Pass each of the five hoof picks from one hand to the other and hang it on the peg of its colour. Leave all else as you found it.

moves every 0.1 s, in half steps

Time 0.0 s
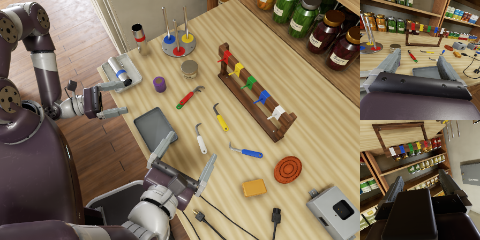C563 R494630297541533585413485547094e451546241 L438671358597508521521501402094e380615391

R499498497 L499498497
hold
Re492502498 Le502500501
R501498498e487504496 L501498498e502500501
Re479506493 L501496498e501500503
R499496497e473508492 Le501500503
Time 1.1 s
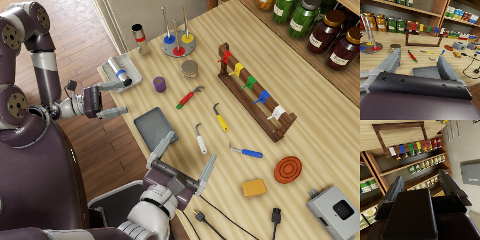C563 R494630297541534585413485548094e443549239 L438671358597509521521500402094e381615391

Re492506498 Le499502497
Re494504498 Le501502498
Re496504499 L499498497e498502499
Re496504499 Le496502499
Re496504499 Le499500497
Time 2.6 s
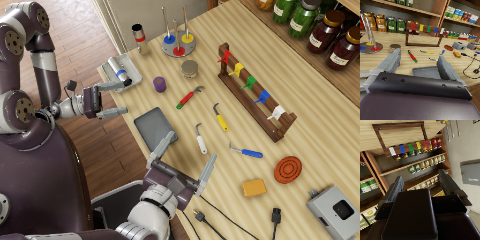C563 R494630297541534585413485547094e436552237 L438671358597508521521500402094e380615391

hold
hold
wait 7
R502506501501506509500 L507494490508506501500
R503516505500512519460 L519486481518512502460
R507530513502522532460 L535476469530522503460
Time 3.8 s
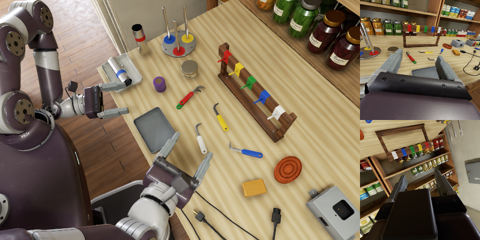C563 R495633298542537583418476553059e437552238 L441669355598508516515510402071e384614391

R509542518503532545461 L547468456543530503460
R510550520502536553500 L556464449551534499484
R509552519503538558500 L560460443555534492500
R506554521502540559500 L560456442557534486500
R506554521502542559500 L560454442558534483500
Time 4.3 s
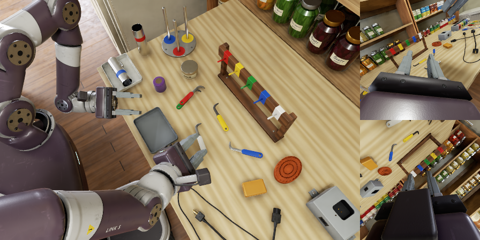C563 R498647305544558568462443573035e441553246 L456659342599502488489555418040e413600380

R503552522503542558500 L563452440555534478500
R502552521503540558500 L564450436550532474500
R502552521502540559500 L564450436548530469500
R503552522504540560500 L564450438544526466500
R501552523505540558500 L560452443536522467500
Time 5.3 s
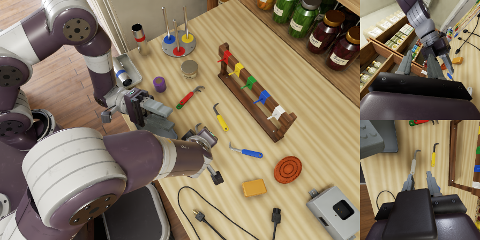C563 R499675319504586551577464553035e464566266 L481641319585483451499594465040e436583351

R498548525503540558500
R498548527504538554500
R498550527505530544500
R496554526503522530500
R495556523503512518500
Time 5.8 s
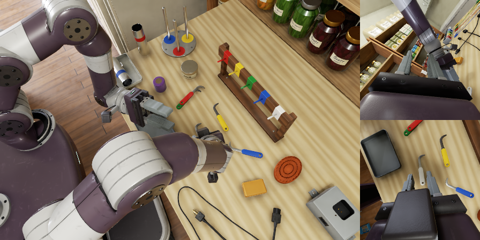C563 R499690326485583554596499529035e475583271 L481641319585483451499594465040e436583351

R491554520502506507500
R493542517
R494526511
R497512503
L499498497
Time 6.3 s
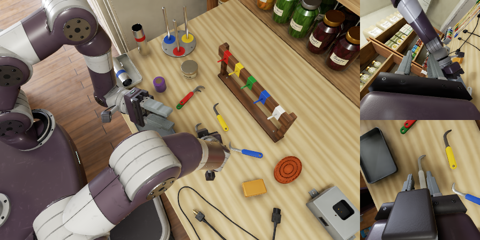C563 R498698329484582555596500527035e478592275 L481641319585483451499594465040e436583351

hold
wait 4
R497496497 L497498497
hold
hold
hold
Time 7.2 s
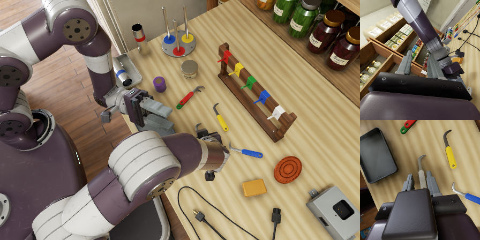C563 R498698329485582555596500527035e477592275 L481641319585483451499594465040e436583351

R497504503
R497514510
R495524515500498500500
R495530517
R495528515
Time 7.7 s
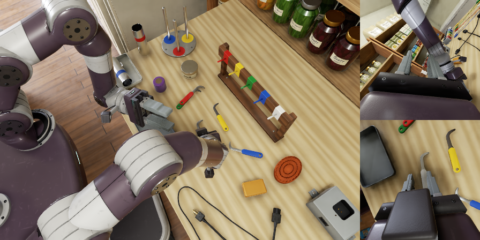C563 R497704333484582555596500528035e478597278 L481641319585483451499594465040e436583351

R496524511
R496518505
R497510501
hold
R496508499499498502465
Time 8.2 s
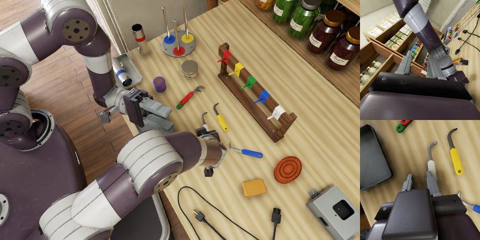C563 R497706334484582555596499528034e478600279 L481641319585483451499594465040e436583351

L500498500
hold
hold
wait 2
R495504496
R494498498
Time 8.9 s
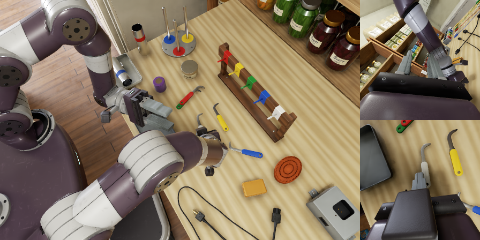C563 R497706335484582555596500529000e478601279 L481641319585483451499594465040e436583351

R496488505497502501500
R501478515500502500535
R503474522500502500500
R505474525500504500500
R505480523
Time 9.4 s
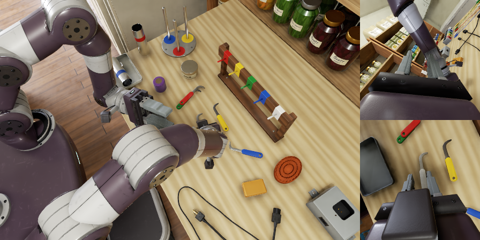C563 R498701340485582555596500526035e476598281 L481641319585483451499594465040e436583351

R503486516500502500500
R500494506
hold
R499498497500500500500
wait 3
R497506501
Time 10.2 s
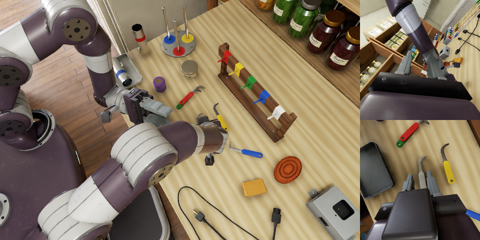C563 R499700341485582555597501526035e475598281 L481641319585483451499594465040e436583351

R496514505
R495522509
R497528510
R498528508
R496524505
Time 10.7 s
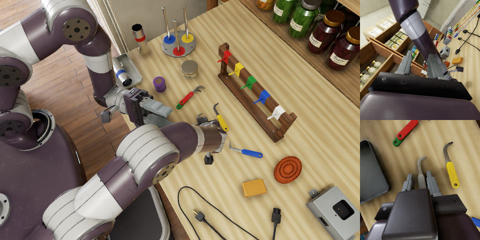C563 R498707344485582555597501526035e476604283 L481641319585483451499594465040e436583351

R497516503
R495516503
hold
hold
hold
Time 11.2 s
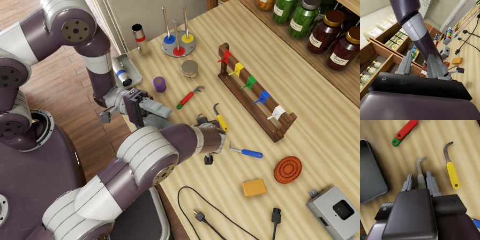C563 R498707344485582555597500526034e476605284 L481641319585483451499594465040e436583351

R495516503499498502466
hold
hold
hold
hold
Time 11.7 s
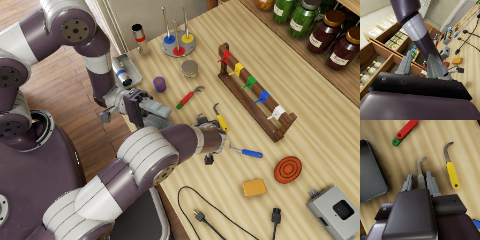C563 R498707344485582555596500527034e476606284 L481641319585483451499594465040e436583351

hold
R500500500500500500507
hold
hold
R498500499
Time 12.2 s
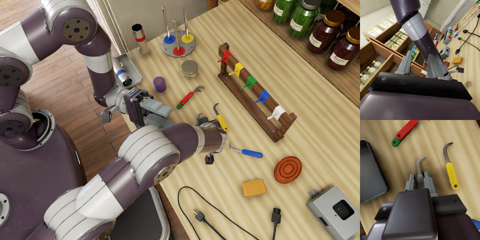C563 R499707344485582555596500527024e476605284 L481641319585483451499594465040e436583351

hold
R498500499500500500476
hold
hold
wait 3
R499492496
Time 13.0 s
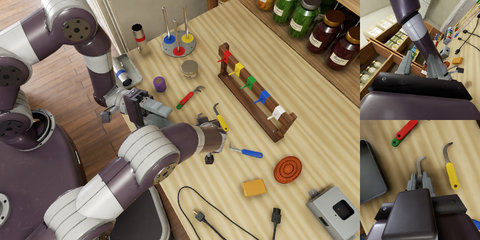C563 R499707344485582555596500527017e476605284 L481641319585483451499594465040e436583351

R501480492
R503462484
R505448472501502504500
R508444467501508517500
R511448466501516530500
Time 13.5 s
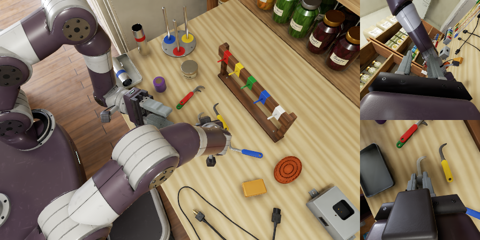C563 R500697340482581556597505524017e477597279 L481641319585483451499594465040e436583351

R514460469501526544500
R514468475501532557500 L501500498
R515472478501536563500 L503504499
R515474478502538566500 L506510500501500503500
R517474478502538566500 L516530501503500505500
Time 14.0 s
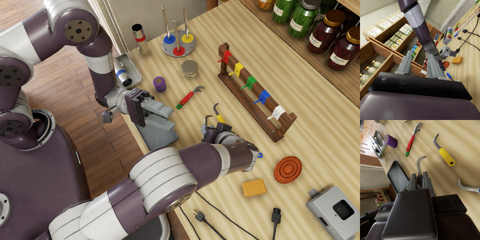C563 R504689333463567565585552496017e484601270 L482642319585483451498594465040e437584351

R517472478503538564500 L531554501504500508500
R519472479503538564500 L547576504507498511500
R519472481502536566500 L557592505508498513500
R521470481502536566500 L559594506508498513500
R521470479503538564500 L553588506508498513500
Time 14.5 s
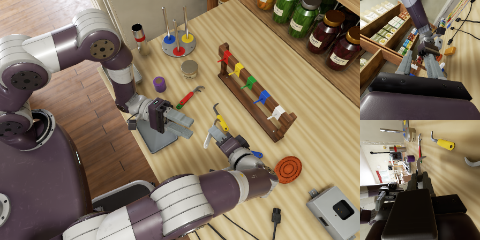C563 R510682328455541580537590475017e490610262 L495663321586493450490595470040e445598350

R521472479503536562500 L538566506507498511500
R521474481503534558500 L524542503504498508500
R515480486501526544500 L510520501
R509486490502516528500 L502506501
R504492495502508513500
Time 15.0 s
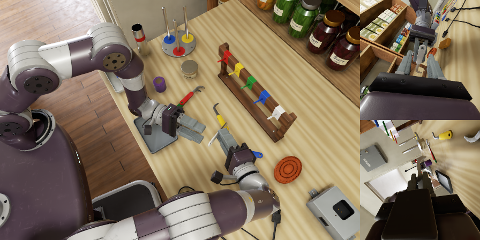C563 R515676324464521591487595473017e493612256 L501673322587499451485595473040e448605349

hold
hold
hold
hold
L508500494501502498500
L520502490499506497500
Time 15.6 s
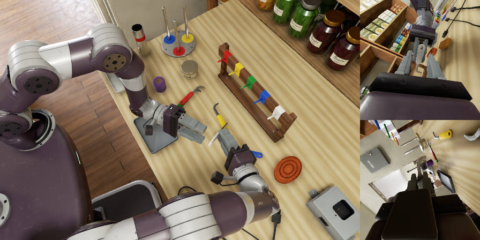C563 R515676324465520591485595473017e493612256 L503674321586499450485595473040e449605349

L530504484499506497500
L533504481499506496500
L524502483
L514498488
L504498493
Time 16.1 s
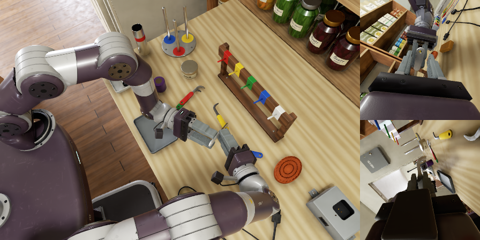C563 R515676324465520591485595473017e493612256 L510675317585497447486595473040e451608345

L501498498500500500460
hold
hold
hold
R498496499500500500518
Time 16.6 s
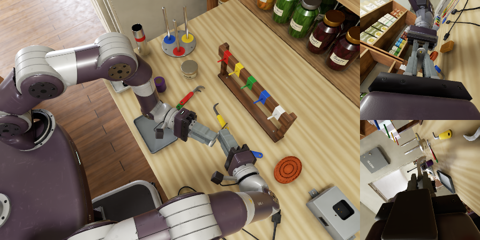C563 R515676324465521591485595473017e493612256 L510674317585497447487595473019e452608345

hold
hold
hold
hold
R501498490
R505494478 L500498500497498501500
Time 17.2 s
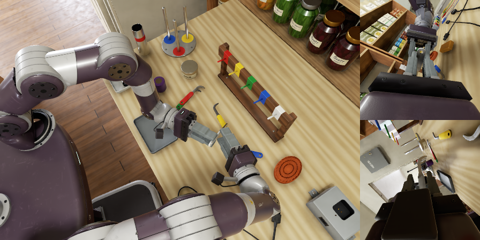C563 R516676322465521591485595473035e493612255 L510675317585497447486595472019e452608345

R513484460501502498500 L506496500489492503500
R520474443502506494500 L514492502480484504500
R529462429504510489500 L522488503469474505500
R535450423505514483500 L530488503460466508500
R537442417509516480500 L534488505453460508500
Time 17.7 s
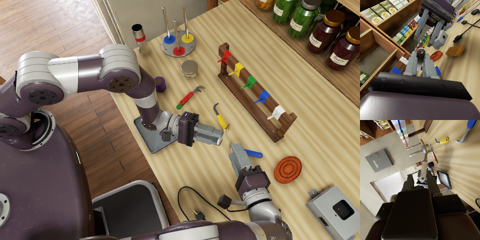C563 R523667306476520595492597477035e494604245 L516673318594491467489583446019e454609337

R536438419509518480500 L534488506451458510500
R532446432506516481500 L532488506451458510500
R525458449505512485500 L531488508451458510500
R514474469503506490500 L531490508451458510500
R504486487501504496500 L531492508451460510500
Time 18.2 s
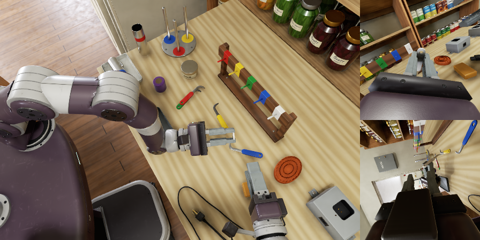C563 R530657291489518598503598482035e492594233 L526671320600494507510551414019e456607317

L531492508450460512500
R497496501 L529492507450458512500
L527494507450458512500
L526496504451460510500
L527498507457464510500
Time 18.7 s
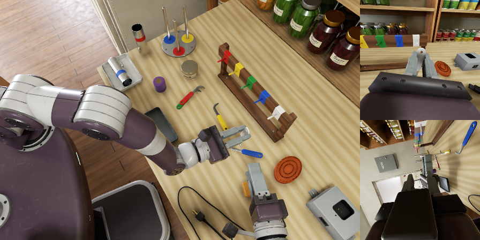C563 R530656291490518598503598482035e492593233 L534670322590513541539513409019e454599304

L529500509463470509500
L532506512475480507500
L531508514487490502500
L523508514494496500500
L515504511
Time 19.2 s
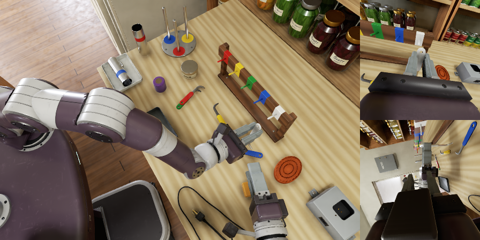C563 R531656291490518598502598482035e492593233 L542672325583524550551500414019e455600303

L506500508
hold
hold
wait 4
R495498503
L497496503
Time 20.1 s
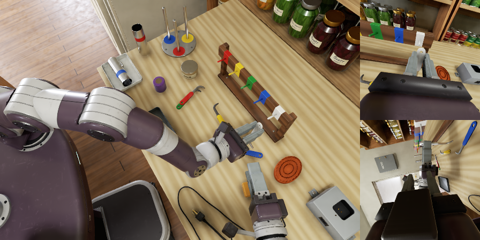C563 R530656291490518598503598482035e492593233 L543673326584524549551500414019e456601303

hold
hold
hold
L502500507
L510500514
L517500520
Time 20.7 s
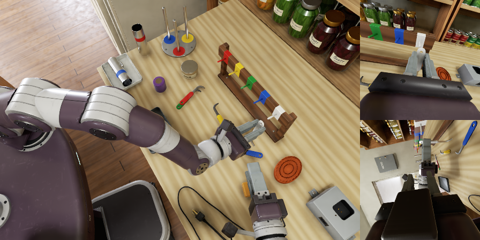C563 R530656291490518598503598482035e492593233 L545673328583524550551500414019e456602305

L518502522
L517500520
L515500513
L513500511
L513500511
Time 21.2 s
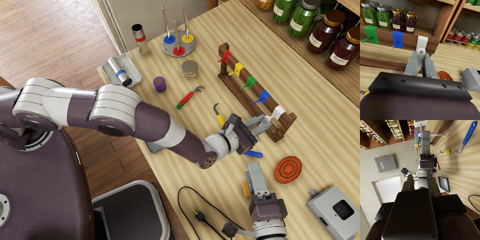C563 R530656291490518598503598482035e492593233 L550674332583524550551500414019e458605308

L517502514
L520504515
L515502511
L510500509
hold
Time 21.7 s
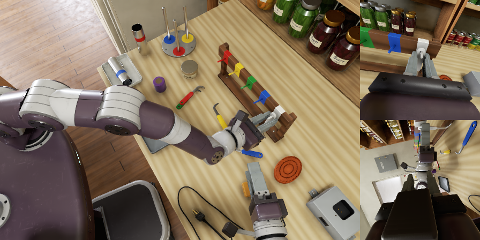C563 R530656291490518598503598482035e492593233 L555675335583524550551500414019e459609310

hold
hold
L497498501500500500527
hold
hold
hold
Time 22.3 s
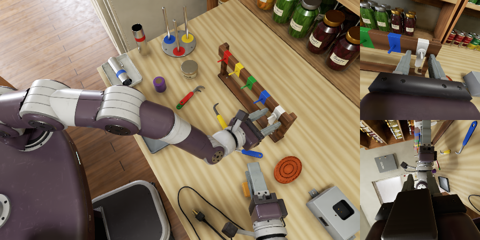C563 R530656291490518598503598482035e492593233 L555675335584524549551500414046e459609310

L492496498
L483494493
L471490487502502501500
L454484479504506499500
L440482477512514495494
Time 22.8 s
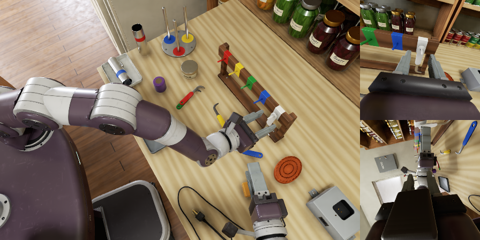C563 R530656291490518598502598482035e492593233 L549673331585523548549501413046e457604308

L434478477523524493500
R495498509499496496500 L429474480534532492500
R493502521498490487500 L424474482541540490500
R488506538496480473500 L422474482543546489500
R482510555492470460500 L421476479543546489500
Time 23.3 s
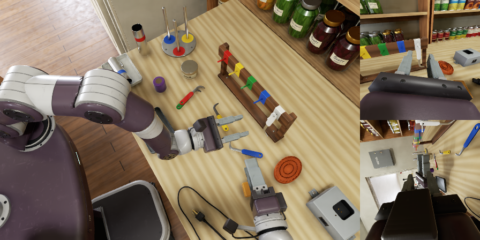C563 R529657295484520597514597482035e492594236 L530667325597506523521527406040e453597313

R480512569489464448500e500506527 L419476478544546487500e501498557
R478514575489460442500 L417476478544548487500
R478516575489458442500 L416478480544548487500
R480516576489458442500 L416476480544548487500
R480516576489458442500 L414476479544548487500
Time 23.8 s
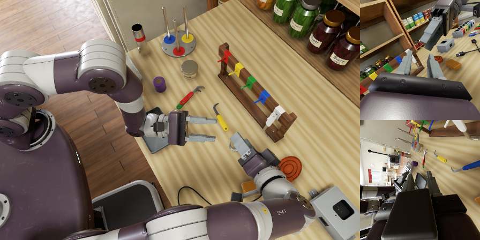C563 R524662315465543584565575489035e491596251 L508661320598496481488562423040e451595330

R483516574490458440500 L412478479545548485500
R485516573490458440500 L419482478542546486500
R485516573489460442500 L430486482535538490500
R487516574491460443500 L451490489525528493500
R488516572491460443500 L471494493514518496500
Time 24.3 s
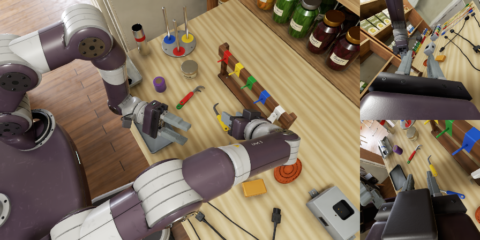C563 R521667335467569564594530517035e485598267 L490657315586499448473585455040e442589346

R490522566491464449500
R490532560492472458500 L497498497503504499500
R489544547495482471500
R490554532497492484500
R491554520500498494500
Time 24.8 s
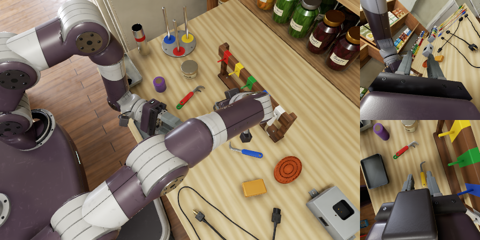C563 R518677350478582553592500538035e480606279 L488657315583500445472587458040e442588347

R492540512
R494524505
hold
hold
hold
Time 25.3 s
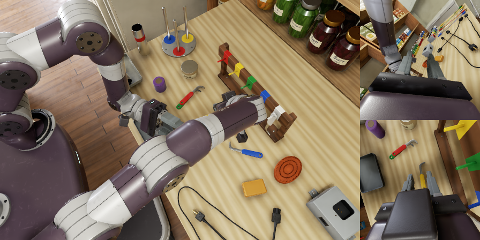C563 R518683352478582553592500538035e480610281 L488657315583500445472587458040e442588347

hold
hold
R500498494 L499500496
hold
hold
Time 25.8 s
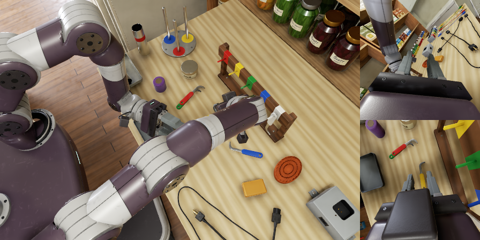C563 R518683351478582553592500538035e480610280 L489657314583500445472587458040e442588347

hold
hold
R499500497 L499500497
R499512497e502522501 L499512497e503514499
R497530497e500538500 L499530497e500532500
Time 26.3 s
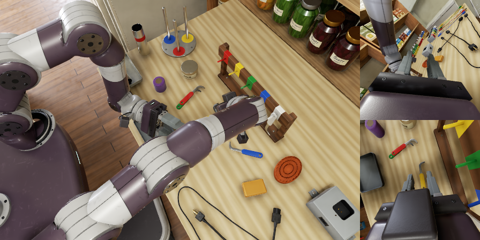C563 R518684351479582553592500538035e480612280 L488658314583500445472587458040e442590347

R497544497e500552500 L498544499e500546500
R498548499e502556501 L498548499e502552501
R498550499e502554501 L499550497e504552501
R497544497e502548501 L499544497e504546501
R499530497e500540500 L499532497e498534499
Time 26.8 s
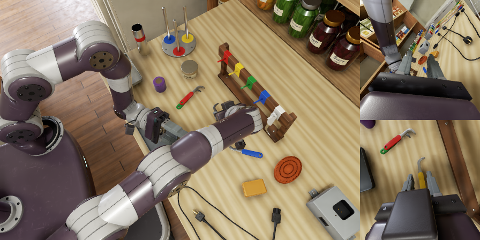C563 R518697351478582553592500538035e480624280 L489671314583500445472587458040e443603347

R499514497e500524500 L496514499e494516498
hold
hold
hold
L501500498
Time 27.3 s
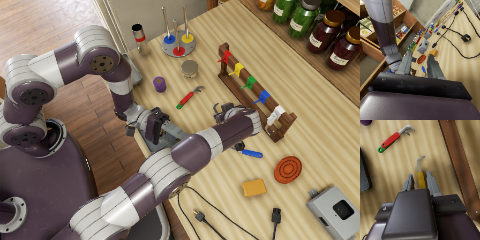C563 R518699351478582553592500538035e480627280 L488673314583500445472587458040e442604347

hold
hold
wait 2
R496504501
R494512506500498500500
R493522510
